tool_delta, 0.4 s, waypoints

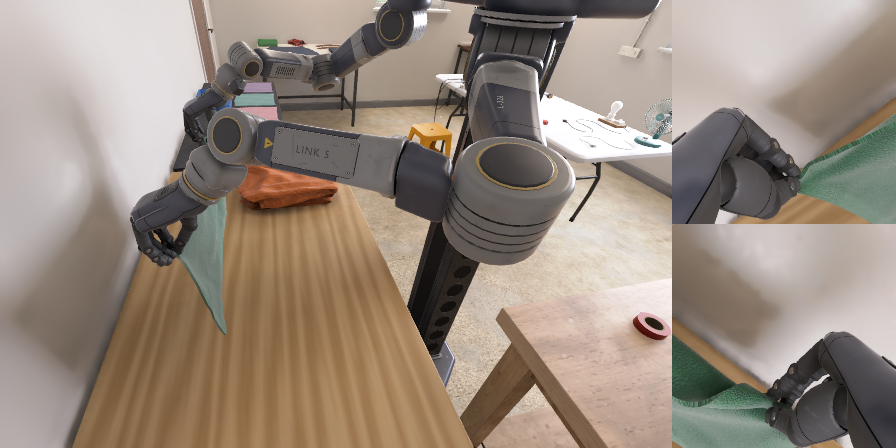R -347 373 812, -13 99 -4, -94 -13 -30, 3, tips 15 33 125, 23 50 126, 5 51 126, -13 48 123, -28 49 109. L -251 359 378, -14 99 -2, 98 14 11, 0, tips 17 -40 123, 21 -50 125, 4 -46 125, -13 -47 122, -27 -49 109. Base. Camera 1507, 2 62 78, 100 -4 0

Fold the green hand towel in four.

R497508512500500501497t503529488i496484493m500491495r500498499l500500500 L499492510501501499501t501478490i498514494m501506496r500500500l500500500 B500500500
